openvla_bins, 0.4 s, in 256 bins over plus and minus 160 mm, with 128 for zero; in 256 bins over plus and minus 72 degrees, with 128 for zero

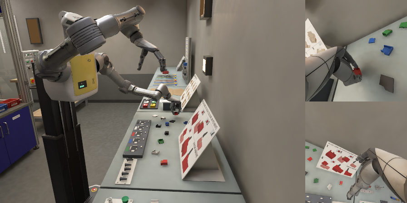R -8 -167 1010, 2 95 30, 95 7 -31, 104, tips 9 -10 133, 25 112 135, 7 113 135, -11 113 131. L 190 91 1635, 6 95 31, -95 15 -26, 13, tips 15 -29 134, 17 -70 136, 7 -47 69, -10 -45 61. Base. Camera 1475, -3 -95 -30

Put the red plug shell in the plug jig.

128 128 128 128 128 128 255 128 128 128 128 128 128 128 128 128 128 128 128 86 125 74 131 135 131 0 128 128 128 128 128 128 128 127 127 128 127 128 128 128 128
